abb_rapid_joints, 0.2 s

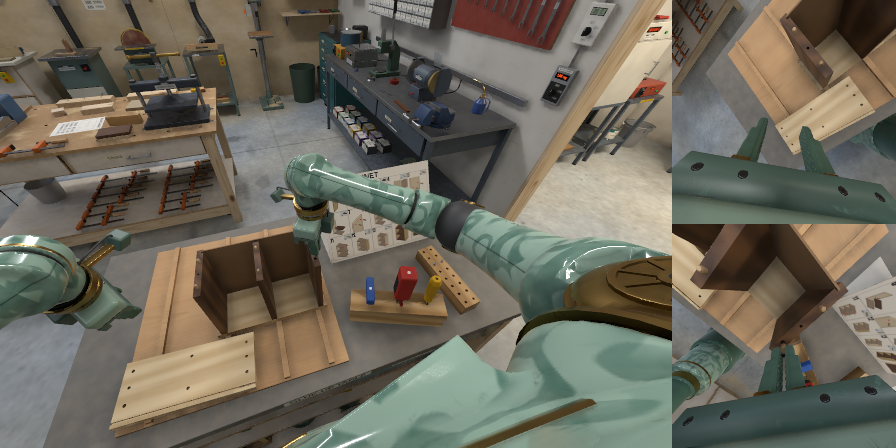R joints 51 33 -54 95 104 -129 48, 456 -197 1145, 0 0 -100, 72 -69 0, 6. L joints 62 41 -71 110 83 -104 30, 484 183 1189, 39 0 -92, -84 -41 -35, 45. Torso joints 587. Base. Head -30 45. Camera 85 -41 1627, 61 -35 -71, -50 -87 0
T_ROB_R: MoveAbsJ [50.7,32.5,-53.7,94.6,104.0,-129.4,48.2], vmax, fine, tool0;
T_ROB_R: g_MoveTo 6.0;
T_ROB_L: MoveAbsJ [62.2,41.4,-70.5,109.5,82.7,-104.2,29.7], vmax, fine, tool0;
T_ROB_L: g_MoveTo 44.7;
Set_torso [586.9];
Set_base [0.0,0.0,0.0];
Set_head [-30.1,45.0];

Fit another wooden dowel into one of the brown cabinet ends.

T_ROB_R: MoveAbsJ [50.1,32.1,-53.6,94.1,102.8,-128.7,47.5], vmax, fine, tool0;
T_ROB_R: g_MoveTo 0.0;
Set_base [0.0,-0.1,0.0];
Set_head [-29.9,45.0];
